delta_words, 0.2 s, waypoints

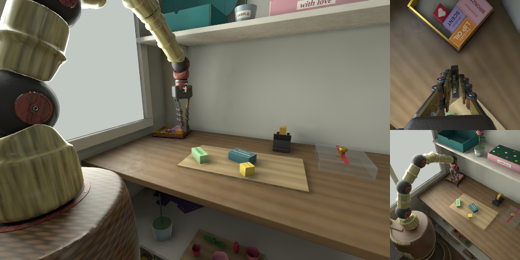R -63 214 931, 1 100 0, 90 -1 44, 17. Base. Camera 330, -1 27 96, 100 2 0

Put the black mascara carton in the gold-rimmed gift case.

R left 22 down 2 away 22 ccw 10 close 3 B500500500
